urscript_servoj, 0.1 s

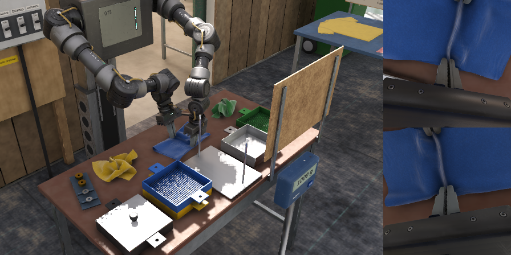R joints 61 -2 -99 91 -81 -44 173, 410 26 16, 25 4 -97, 17 -99 0, 3. L joints 80 -4 -126 62 -55 14 -11, 521 45 15, -13 -2 -99, -14 99 0, 2. Torso joints 827. Base. Camera 1514 -995 1049, -58 60 -55, 72 70 1
servoj([1.0654, -0.0413, -1.7254, 1.5859, -1.4104, -0.7634, 3.0167]) # right
rq_move(247) # right
servoj([1.3985, -0.0714, -2.1989, 1.0848, -0.9652, 0.2443, -0.1849]) # left
rq_move(250) # left
set_torso([0.827])
set_base([0.000, 0.000, 0.0000])

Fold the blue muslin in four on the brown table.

servoj([1.0675, -0.0404, -1.7242, 1.5880, -1.4110, -0.7607, 3.0129]) # right
rq_move(241) # right
servoj([1.3929, -0.0727, -2.1999, 1.0729, -0.9654, 0.2517, -0.1846]) # left
rq_move(255) # left
set_base([0.000, 0.000, -0.0004])
